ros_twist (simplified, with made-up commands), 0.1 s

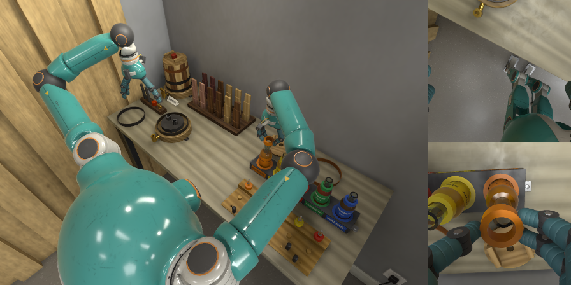R 575 -26 1013, 0 1 -100, 0 100 1, 33, tips 0 -25 145, 12 25 146, -12 25 146. L 306 399 1173, 0 0 -100, 42 -91 0, 126, tips 0 75 145, 12 -74 147, -12 -74 147. Base. Camera -46 -370 1726, 47 51 -72, 70 -72 -5

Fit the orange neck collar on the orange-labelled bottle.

right_twist: {linear: {x: 0.000, y: 0.004, z: -0.009}, angular: {x: 0.00, y: 0.00, z: 0.00}}
right_gripper: {position: 0.018}
right_thumb: {thumb_x: 0.000, thumb_y: 0.000, thumb_z: 0.000}
right_index: {index_x: 0.000, index_y: 0.000, index_z: 0.000}
right_middle: {middle_x: 0.000, middle_y: 0.000, middle_z: 0.000}
left_twist: {linear: {x: 0.000, y: 0.000, z: 0.000}, angular: {x: 0.00, y: 0.00, z: 0.00}}
left_gripper: {position: 0.126}
left_thumb: {thumb_x: 0.000, thumb_y: 0.000, thumb_z: 0.000}
left_index: {index_x: 0.000, index_y: 0.000, index_z: 0.000}
left_middle: {middle_x: 0.000, middle_y: 0.000, middle_z: 0.000}
cmd_vel: {linear: {x: 0.000, y: 0.000}, angular: {z: 0.00}}
